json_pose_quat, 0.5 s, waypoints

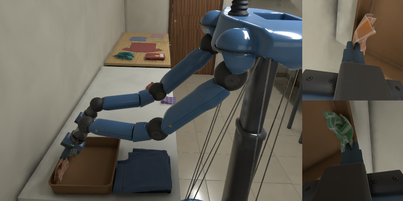R 773 -49 157, 57 0 -82, 82 0 57, 3. L 774 144 157, 57 0 -82, -82 0 -57, 3. Base. Camera 322 1078 950, 4 -89 -45, -100 -5 2
{"right": {"position": [0.773, -0.049, 0.157], "rotation": [0.210, 0.675, 0.674, 0.212], "gripper": 0.003}, "left": {"position": [0.774, 0.144, 0.157], "rotation": [0.213, -0.676, 0.673, -0.211], "gripper": 0.003}, "base": [0.000, 0.000, 0.000]}

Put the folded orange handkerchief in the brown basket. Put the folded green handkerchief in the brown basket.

{"right": {"position": [0.771, -0.048, 0.115], "rotation": [0.223, 0.671, 0.671, 0.224], "gripper": 0.001}, "left": {"position": [0.774, 0.144, 0.115], "rotation": [0.223, -0.674, 0.668, -0.225], "gripper": 0.002}}
